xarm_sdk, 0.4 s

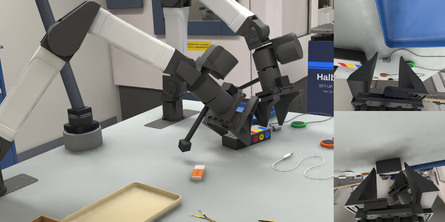R 350 192 20, 19 70 -69, -97 25 -1, 75. L 361 355 14, 35 -10 -93, 30 95 1, 58. Camera 911 -679 392, -64 72 -27, 76 65 -7
right.set_servo_cartesian([349.8, 192.1, 19.6, -179.2, 46.6, -103.8])
right.set_gripper_position(850)
left.set_servo_cartesian([361.5, 354.8, 13.7, 179.5, 21.6, 162.5])
left.set_gripper_position(659)

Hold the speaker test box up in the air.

right.set_servo_cartesian([350.8, 195.6, 15.9, -179.3, 46.5, -103.8])
